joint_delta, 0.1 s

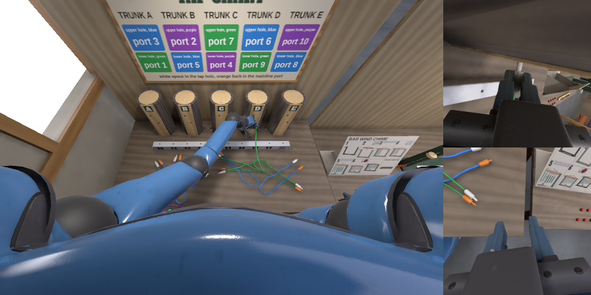R joints 86 -5 130 30 -106 -90, 205 -548 1096, 50 -22 -84, 20 -91 36, 36. L joints -29 34 51 33 -47 24, 629 -201 1009, 35 -66 -66, 1 -71 71, 15. Torso joints 831. Base. Head 0 62. Camera 84 2 1739, 48 0 -88, 0 -100 0

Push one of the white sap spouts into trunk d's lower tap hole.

L505541421519545469485 B500500500
